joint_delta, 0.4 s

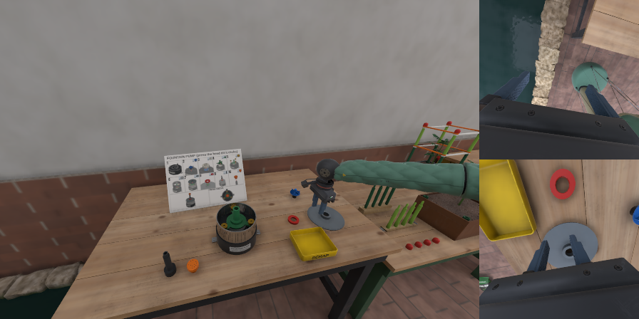R joints 107 75 -121 111 -91 75 -54, 663 -508 92, 0 0 -100, 100 -1 0, 41. L joints 114 106 -88 133 103 -112 30, 387 577 343, 0 0 -100, 0 -100 0, 110. Torso joints 630. Base. Camera 146 -19 641, 88 -19 -44, -21 -98 0

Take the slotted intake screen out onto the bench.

R506458522576506517615489 L500501500500500500500500
